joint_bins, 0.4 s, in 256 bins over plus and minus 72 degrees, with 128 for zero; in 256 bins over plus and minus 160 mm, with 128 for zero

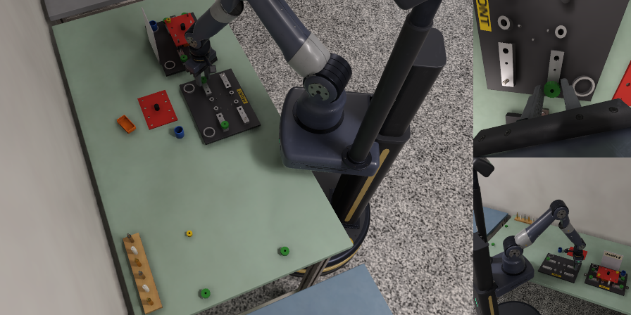R joints 24 54 90 0 36 -168, 472 -179 863, 0 0 -100, 58 81 0, 33. Torso joints 585. Base. Camera 214 857 2134, 6 -49 -87, -99 -12 -1

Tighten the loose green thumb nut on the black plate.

128 128 128 128 128 129 46 128 128 128 128
